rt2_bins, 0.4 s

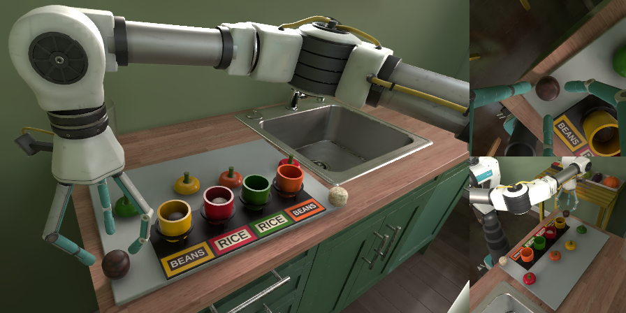R 399 304 82, 0 0 -100, 41 -91 0, 54, tips 0 -33 199, 29 17 200, -29 17 200. Camera 54 297 444, 73 -43 -53, -48 -88 6

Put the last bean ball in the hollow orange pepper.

0 128 128 111 128 128 128 176 128 128 128 128 128 128 128 128 128
